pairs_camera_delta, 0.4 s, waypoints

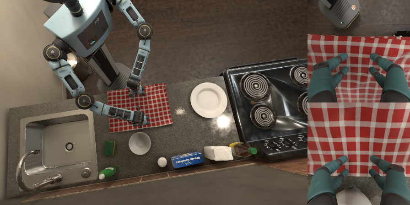R -88 139 1209, 1 23 97, 99 -16 2, 50, tips 19 -33 131, 19 33 131, -19 33 131, -19 -33 131. L -120 -67 1254, 1 22 97, 99 -15 2, 50, tips 18 33 131, 19 -33 131, -19 -33 131, -19 33 131. Camera 2153, -1 -21 -98

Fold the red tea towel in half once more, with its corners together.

R: position x=-5 y=-4 z=+22 rotation rx=+0.6 ry=+0.1 rz=+0.5 grip=+1 thumb thumb_x=+0 thumb_y=+0 thumb_z=+0 index index_x=+0 index_y=+0 index_z=+0 middle middle_x=+0 middle_y=+0 middle_z=+0 ring ring_x=+0 ring_y=+0 ring_z=+0 | L: position x=-3 y=-7 z=+22 rotation rx=+0.1 ry=-0.1 rz=-0.5 grip=+1 thumb thumb_x=+0 thumb_y=+0 thumb_z=+0 index index_x=+0 index_y=+0 index_z=+0 middle middle_x=+0 middle_y=+0 middle_z=+0 ring ring_x=+0 ring_y=+0 ring_z=+0
